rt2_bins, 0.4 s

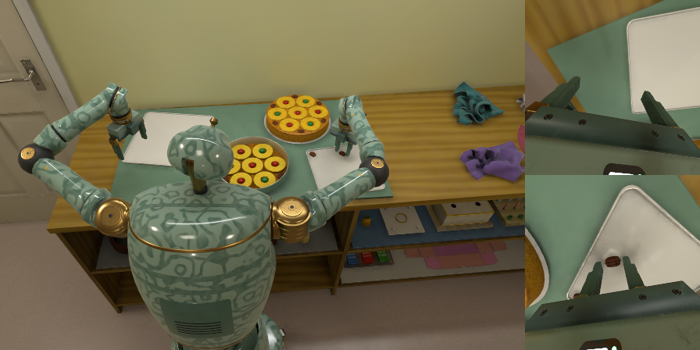R 596 -466 38, -2 -1 -100, -58 -82 2, 36. L 486 307 167, 0 1 -100, 89 -46 0, 110. Base. Camera -464 -189 1078, 67 3 -75, 2 -100 -2

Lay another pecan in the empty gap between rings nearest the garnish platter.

0 128 129 123 128 128 126 171 128 128 128 128 128 128 0 128 128 128
